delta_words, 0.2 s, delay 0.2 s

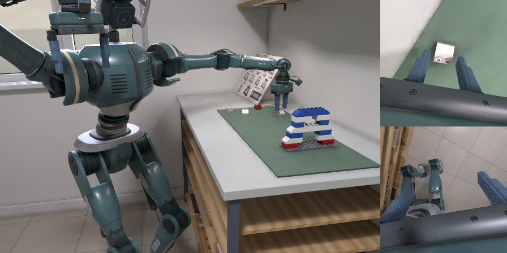R -262 72 733, 0 100 0, -69 0 -72, 110. L 443 382 1442, 0 100 -1, -83 0 -55, 45. Base. Camera 1266, -1 31 95, 100 4 0

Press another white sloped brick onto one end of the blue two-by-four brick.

R right 0 L down 21 near 2 B500500500
